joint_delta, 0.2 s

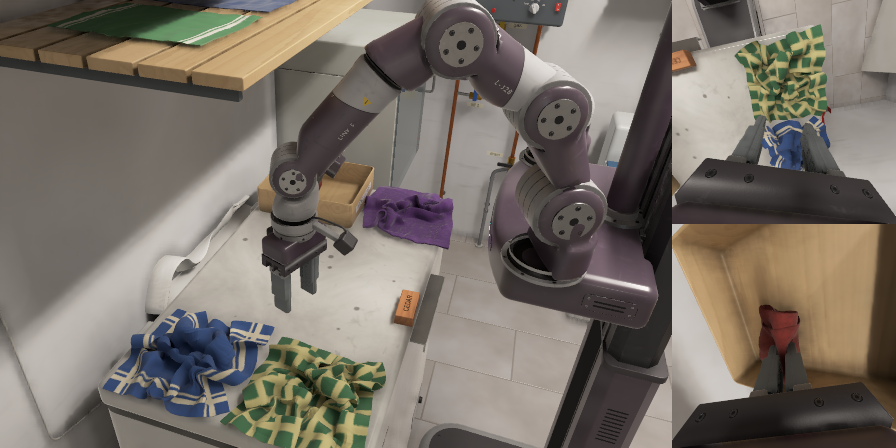R joints 10 63 17 63 24 12 -123, 648 -272 71, 44 1 -90, -90 -2 -44, 11. L joints 22 20 24 96 0 40 -42, 425 336 229, 0 0 -100, 34 94 0, 50. Torso joints 828. Base. Camera 142 968 812, 27 -79 -54, -94 -34 2

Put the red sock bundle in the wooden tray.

R502499515503515494483496 B500500500
